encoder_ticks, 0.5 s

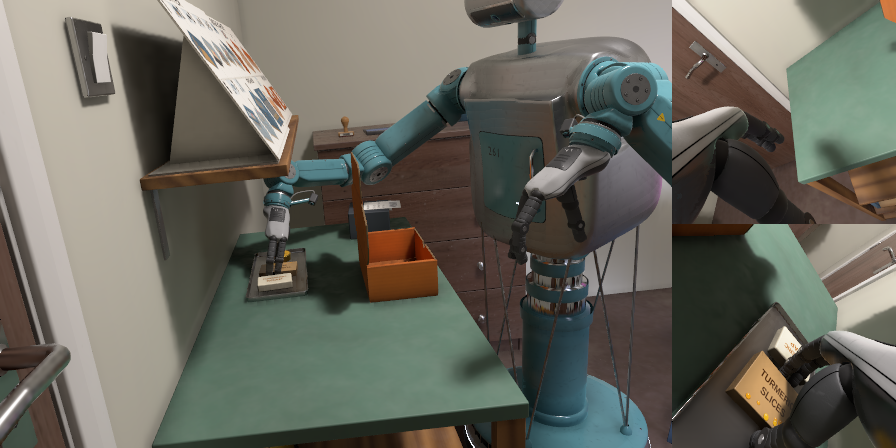R joints 61 23 -34 62 63 -67 -58, 662 -197 780, 20 -8 -98, 39 92 1, 63, tips 15 8 125, 21 86 126, 4 86 125. L joints 17 50 24 136 56 -104 22, 419 382 941, 0 0 -100, -100 0 0, 96, tips 15 12 123, 21 -106 124, 4 -106 125. Torso joints 222. Base. Camera 959 908 1205, -37 -89 -28, -91 41 -9
2745,2310,1659,2756,2769,1285,1390,63,15,8,125,21,86,126,4,86,125,2240,2618,2319,3593,2690,868,2302,96,15,12,123,21,-106,124,4,-106,125,222,0,0,2048

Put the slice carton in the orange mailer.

2745,2309,1658,2755,2768,1285,1390,48,15,13,125,21,78,126,4,79,125,2240,2618,2319,3593,2690,868,2303,96,15,12,123,21,-106,124,4,-106,125,222,0,0,2048
